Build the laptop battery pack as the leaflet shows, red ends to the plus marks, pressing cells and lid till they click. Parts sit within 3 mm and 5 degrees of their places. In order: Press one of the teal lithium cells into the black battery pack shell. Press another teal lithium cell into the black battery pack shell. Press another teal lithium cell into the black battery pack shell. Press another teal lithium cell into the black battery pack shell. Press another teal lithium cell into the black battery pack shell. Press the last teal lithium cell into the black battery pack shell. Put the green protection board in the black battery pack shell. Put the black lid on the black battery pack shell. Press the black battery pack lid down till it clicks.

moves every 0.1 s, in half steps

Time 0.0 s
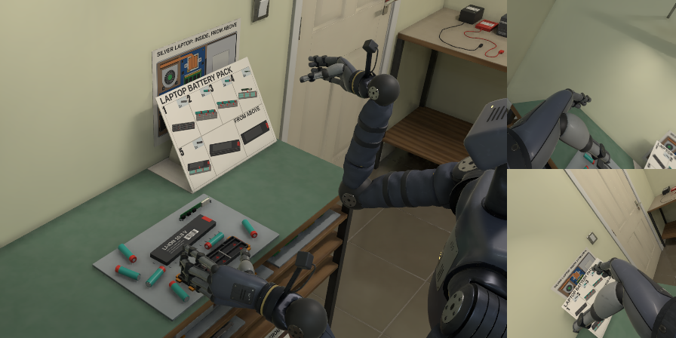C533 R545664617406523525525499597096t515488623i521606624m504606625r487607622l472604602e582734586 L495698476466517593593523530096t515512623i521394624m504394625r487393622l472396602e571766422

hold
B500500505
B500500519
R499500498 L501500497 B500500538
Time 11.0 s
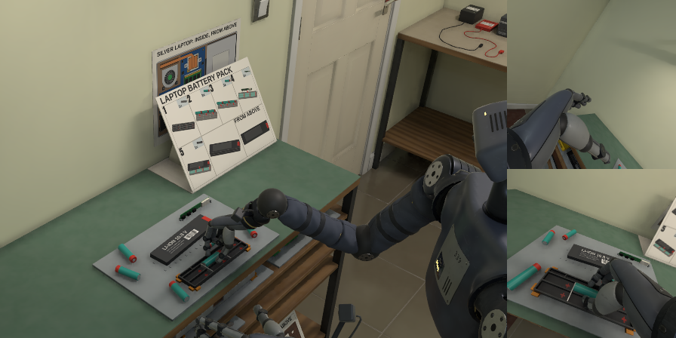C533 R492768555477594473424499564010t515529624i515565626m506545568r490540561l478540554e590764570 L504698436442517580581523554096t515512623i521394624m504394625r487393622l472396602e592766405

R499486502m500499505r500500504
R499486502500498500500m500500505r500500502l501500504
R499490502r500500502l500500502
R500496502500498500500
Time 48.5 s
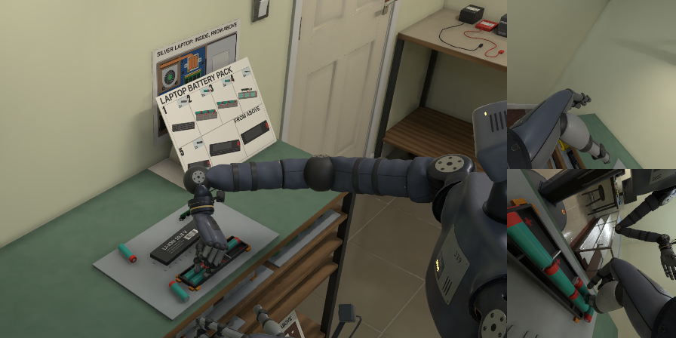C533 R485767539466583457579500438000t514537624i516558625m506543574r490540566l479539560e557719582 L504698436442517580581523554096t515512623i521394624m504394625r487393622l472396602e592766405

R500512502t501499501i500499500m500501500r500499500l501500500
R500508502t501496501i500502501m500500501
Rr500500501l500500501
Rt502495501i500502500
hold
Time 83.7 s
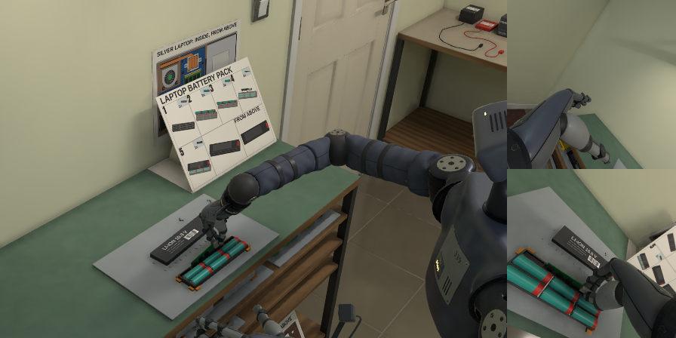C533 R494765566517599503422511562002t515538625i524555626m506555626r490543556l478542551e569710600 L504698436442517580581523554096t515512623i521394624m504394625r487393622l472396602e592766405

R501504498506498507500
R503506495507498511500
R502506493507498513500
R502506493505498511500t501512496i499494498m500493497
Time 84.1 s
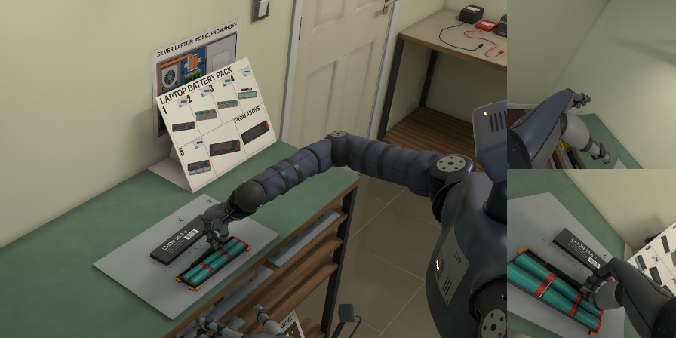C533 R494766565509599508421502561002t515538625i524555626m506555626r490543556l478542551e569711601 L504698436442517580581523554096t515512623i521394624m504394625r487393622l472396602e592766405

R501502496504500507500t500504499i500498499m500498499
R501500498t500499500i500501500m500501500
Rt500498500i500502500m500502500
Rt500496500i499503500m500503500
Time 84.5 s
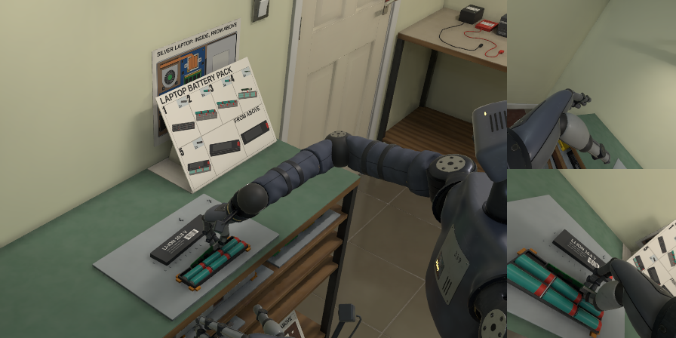C533 R494766565507599509421500561005t515538624i524558626m506558626r490543556l478542551e570712601 L504698436442517580581523554096t515512623i521394624m504394625r487393622l472396602e592766405

Rt500495500i500504499m500504499
Rt500493500i500504499m500504499r500498504l500498504
Rt500492501m500502500l500499503
Ri500501500r500498507l501498505
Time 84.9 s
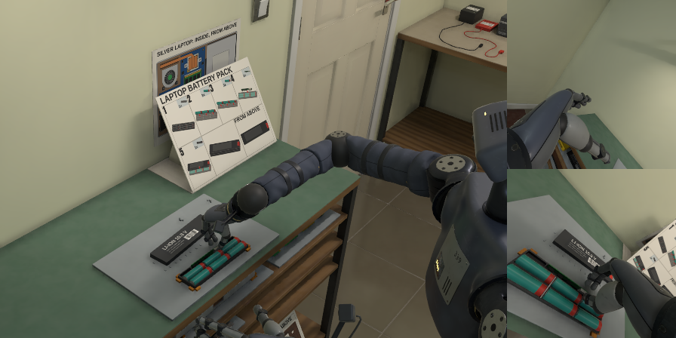C533 R494766565507599509421500561012t515535623i524562625m506562625r490541559l478541554e570712601 L504698436442517580581523554096t515512623i521394624m504394625r487393622l472396602e592766405

R502496500t500493501r500499504l501499502
R502492500t500492501r500500504l500500502
R500490500t500494501r500500502l500500502
R498490500t500501500r500500502
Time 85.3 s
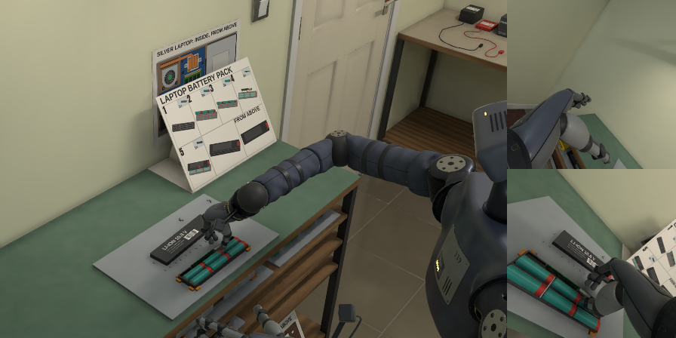C533 R494764565507599509421500561019t515528625i524562625m506562626r490541564l478540557e570711601 L504698436442517580581523554096t515512623i521394624m504394625r487393622l472396602e592766405

Rt500504500r500500502
Rl500500502
Rr500499501
hold
R500498500l501500501
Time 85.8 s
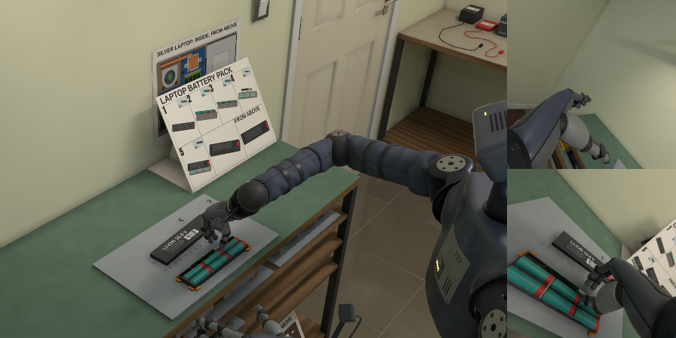C533 R494764565507599509421500561015t515532625i524562625m506562626r490540566l478540559e570711601 L504698436442517580581523554096t515512623i521394624m504394625r487393622l472396602e592766405

R491486504498498500500
R478476510497498503500t500496500i500504501m500504500
R458474521495496503500t500488500i500512501m500513500
R439480529493494506500t500480500i500520500m500520500
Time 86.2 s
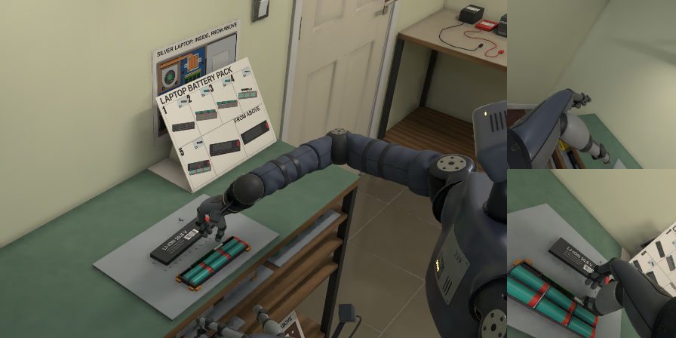C533 R489760567505600507420500560024t515528625i524566626m506566626r490540566l479540560e569710601 L504698436442517580581523554096t515512623i521394624m504394625r487393622l472396602e592766405

R426490535491494506500t500476500i500524500m500524500e487488491
R427502536491494506500i500517499
R441512529493494506500
R461520518495496505500
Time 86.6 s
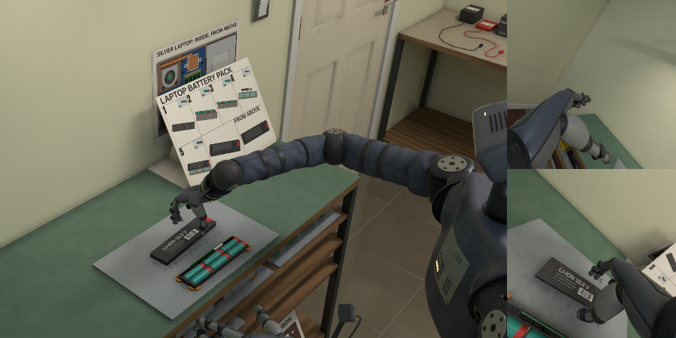C533 R474760574502600501417501556070t515505625i524590625m507590626r490540566l479540560e566709598 L504698436442517580581523554096t515512623i521394624m504394625r487393622l472396602e591766405

R482518509
R493510504
hold
R500502500
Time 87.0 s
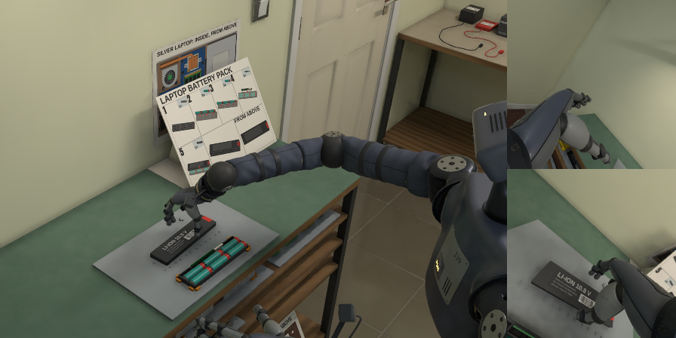C533 R471762575500600500417500555072t515503625i524590625m507590626r490540566l479540560e565710597 L504698436442517580581523554096t515512623i521394624m504394625r487393622l472396602e591766405

hold
hold
R502512500
R502524500
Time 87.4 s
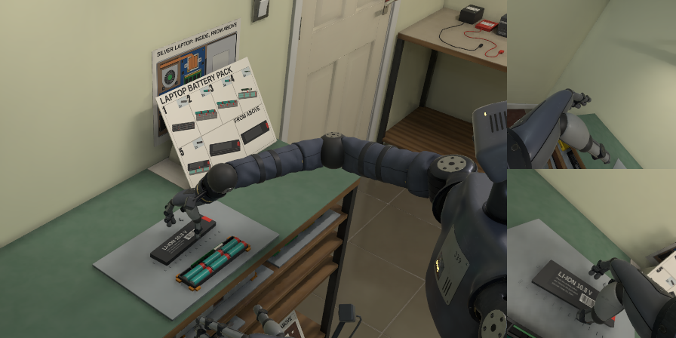C533 R471764575500600500417500555072t515503625i524590625m507590626r490540566l479540560e565711597 L504698436442517580581523554096t515512623i521394624m504394625r487393622l472396602e591766405

R500528500
R500526500
R500522500
R500516500t500503500i500495501m500496500
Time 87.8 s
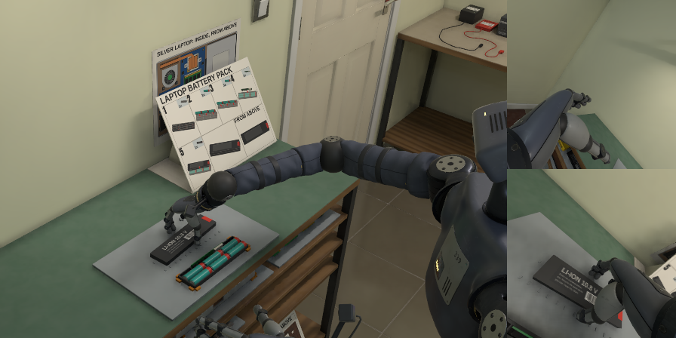C533 R471769575500600500417500555072t515504625i524590625m507590626r490540566l479540560e565713596 L504698436442517580581523554096t515512623i521394624m504394625r487393622l472396602e591766405

R500510500t500504500m500495500
Rt500504500i500496500
Ri499500500m500499500
Rt500508500i499497500m500496499r500501498l500500498
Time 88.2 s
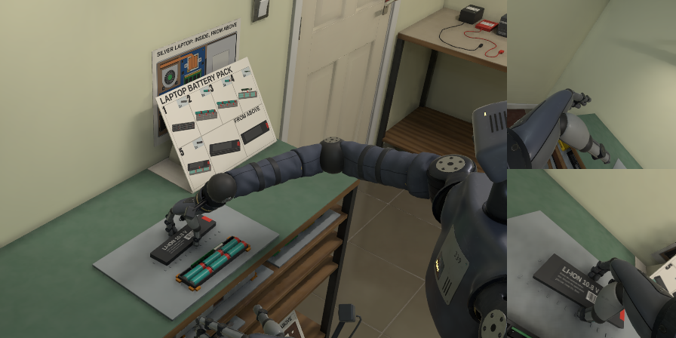C533 R471770575500600500417500555063t515508625i523586626m506586626r490540566l479540560e565714596 L504698436442517580581523554096t515512623i521394624m504394625r487393622l472396602e591766405

Rt500504500i500496500m500495500r500501500l500499500
Rt500504500i500497500m500495500r500500501
Rt500503500i500496500m500495500l500500501
Rt500499500i500496500m500501500
Ri500495500m500501500
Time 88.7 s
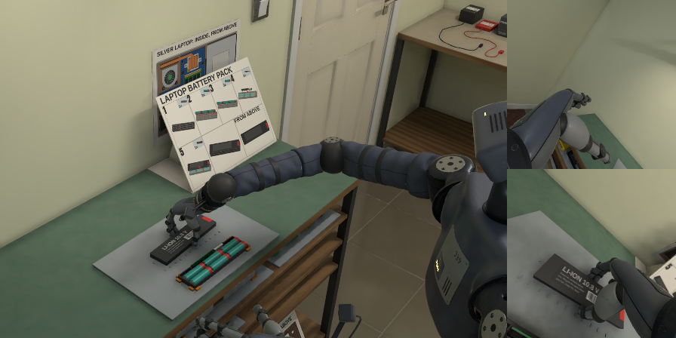C533 R471770575500600500417500555055t515511625i523580626m506581626r490540566l479539560e565714596 L504698436442517580581523554096t515512623i521394624m504394625r487393622l472396602e591766405

Rt500505499i500499499m500497499r500500499
Rt501514498i500496499m500492498r500500497l500500498
Rt501522497i499493499m500490498l501500497
R502498500i499491499m500490498r500500497
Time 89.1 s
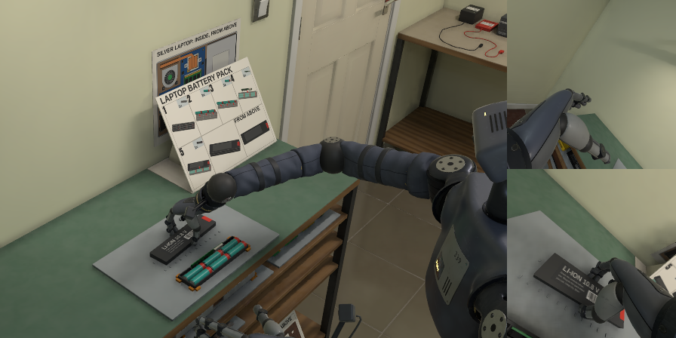C533 R471770575500600500417500555052t515513624i523580625m507580625r490540564l479539557e565714596 L504698436442517580581523554096t515512623i521394624m504394625r487393622l472396602e591766405

R503484497t501521497i499489499m499488498r500500497l501501497
R507468494t501520497r500500497
R520454483498502500500r500500497l500500498
R535452467496504499500r500500497l500500498
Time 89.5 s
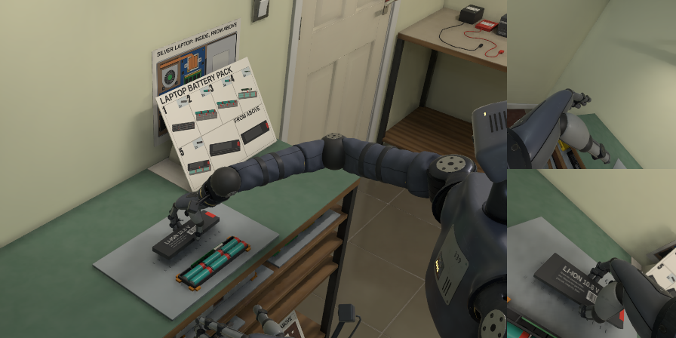C533 R474763572500600499417500556052t515513624i523580625m506580625r490540560l479540554e566712597 L504698436442517580581523554096t515512623i521394624m504394625r487393622l472396602e591766405

R550460453495506497500
R558472445495506497500t501521497r500501497l500501498e509488512
R560488442495506497500e509494510
R557502445495506497500e505502505
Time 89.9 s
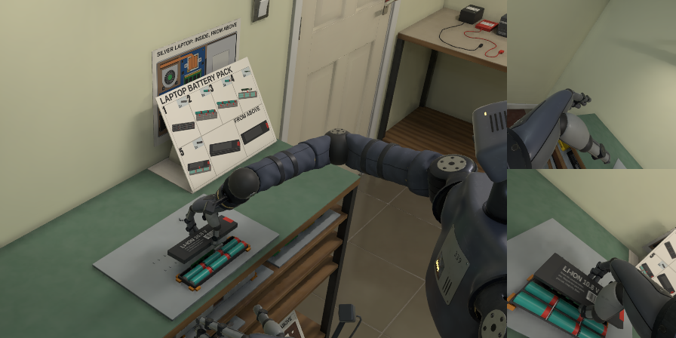C533 R486758560501600495420503560052t515513624i523580625m506580625r491541557l479541552e568710600 L504698436442517580581523554096t515512623i521394624m504394625r487393622l472396602e592766405

R543514459495506497500r499501499l500501499
R528518473
R515516486
R507510494r500502499l500500499
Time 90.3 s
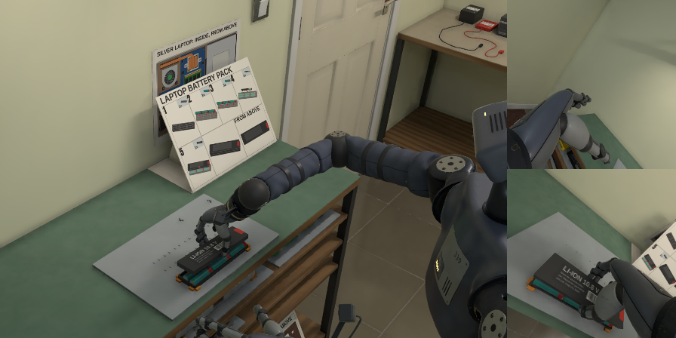C533 R492761555501600494421505562052t515513624i523580625m506579625r490541556l478542551e569712600 L504698436442517580581523554096t515512623i521394624m504394625r487393622l472396602e591766405

hold
hold
hold
R501508498499500496500
R503516495501500494500
